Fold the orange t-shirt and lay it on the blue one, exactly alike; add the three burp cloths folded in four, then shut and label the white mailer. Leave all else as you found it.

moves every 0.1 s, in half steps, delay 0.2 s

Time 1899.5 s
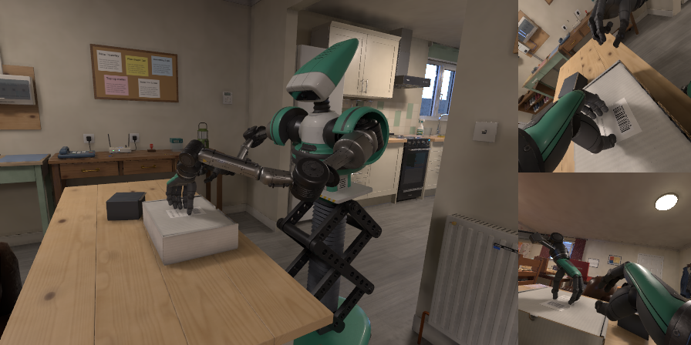C512 R446561514470546416446420475023t515528625i524565626m507566625r490540566l479540560e491534638 L440578469499600500552501415045t514483624i521422626m504423625r487423622l472420609e531544438

L483512490t497499500
L484512488t497500500
L484512488i500500499
L483512490
L484512488t496501500
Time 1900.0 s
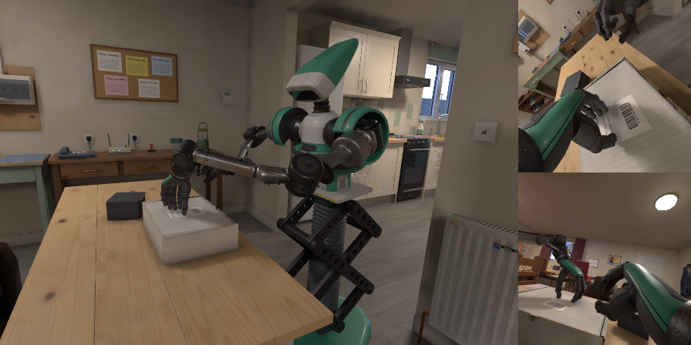C512 R446561514470546416446420475023t515528625i524565626m507566625r490540566l479540560e491534638 L436578468499600501552501415044t516482624i521423626m504423625r487423622l472420609e528542441

L484512488i500499500
L486512489i500499501m499499501
L489512491t495502501
L491512492m499498501
L494514491t495502500
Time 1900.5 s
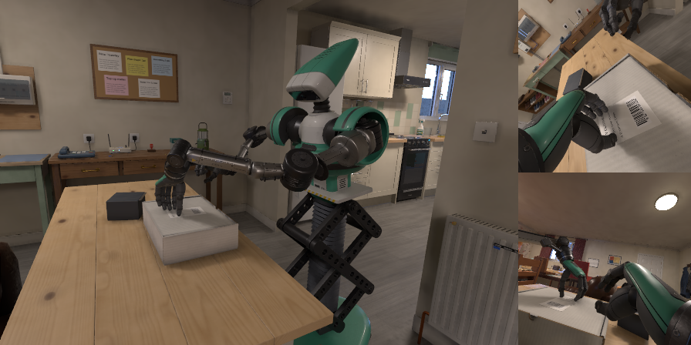C512 R446562514470546416446420475023t515528625i524565626m507566625r490540566l479540560e491534638 L432578466499600501552501415045t516483624i521422625m504423625r487423622l472420609e525539444

L495514492
Lm500499500
hold
hold
hold
hold
